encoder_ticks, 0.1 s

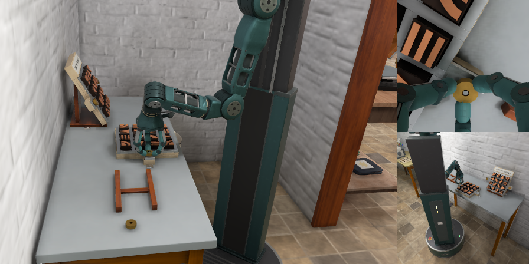R joints 37 5 103 -43 -109 -94, 286 -246 45, 0 -1 -100, 73 69 -1, 21, tips 0 -17 151, 18 11 152, -15 9 151. Torso joints 733. Base. Camera 1214 412 637, -81 -41 -41, -49 87 9
2468,2099,3222,1562,804,976,21,0,-17,151,18,11,152,-15,9,151,733,0,0,2048

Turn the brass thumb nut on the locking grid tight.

2467,2104,3218,1565,786,995,18,0,11,134,-17,-11,123,18,-11,124,733,0,0,2048
